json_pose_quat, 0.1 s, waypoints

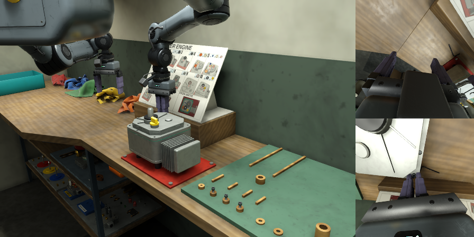R 513 -48 144, 0 0 -100, 19 98 0, 11. L 590 229 193, 0 0 -100, 0 -100 0, 94. Base. Camera -512 -499 521, 88 34 -34, 34 -94 -4
{"right": {"position": [0.513, -0.048, 0.144], "rotation": [0.001, 0.096, 0.995, 0.002], "gripper": 0.011}, "left": {"position": [0.590, 0.229, 0.193], "rotation": [0.000, 1.000, 0.000, 0.000], "gripper": 0.094}, "base": [0.000, 0.000, 0.000]}

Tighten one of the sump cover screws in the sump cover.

{"right": {"position": [0.513, -0.049, 0.144], "rotation": [0.001, 0.125, 0.992, 0.002], "gripper": 0.013}}
